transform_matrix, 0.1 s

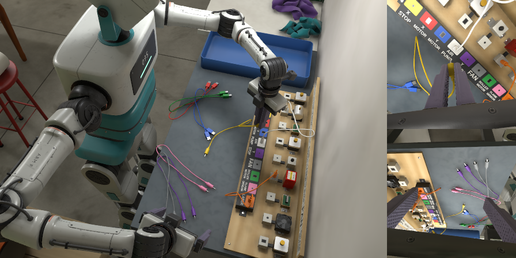R 373 -378 211, 12 56 -82, -98 21 0, 128. L 523 61 158, 0 0 -100, 78 -62 0, 12. Base. Camera 485 -726 1124, -15 58 -80, 97 26 1
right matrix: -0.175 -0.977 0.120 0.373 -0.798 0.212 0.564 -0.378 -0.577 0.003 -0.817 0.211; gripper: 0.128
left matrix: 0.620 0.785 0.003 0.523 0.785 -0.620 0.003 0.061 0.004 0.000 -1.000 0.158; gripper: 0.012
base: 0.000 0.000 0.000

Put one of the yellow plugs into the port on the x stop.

left matrix: 0.288 0.956 -0.049 0.553 0.940 -0.292 -0.179 0.093 -0.185 0.006 -0.983 0.160; gripper: 0.000
